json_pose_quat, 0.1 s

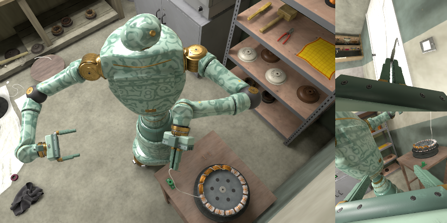R 350 -345 319, -22 96 -18, 97 20 -13, 110. L 539 104 466, 83 -24 -51, 47 79 39, 7. Base. Camera 809 109 1380, -48 -1 -88, 6 100 -5
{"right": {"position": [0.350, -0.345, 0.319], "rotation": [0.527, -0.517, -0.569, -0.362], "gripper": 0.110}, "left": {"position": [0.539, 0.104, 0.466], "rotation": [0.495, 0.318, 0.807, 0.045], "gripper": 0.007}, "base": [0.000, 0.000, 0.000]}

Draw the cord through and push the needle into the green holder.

{"left": {"position": [0.532, 0.100, 0.413], "rotation": [0.509, 0.278, 0.814, 0.038], "gripper": 0.000}}
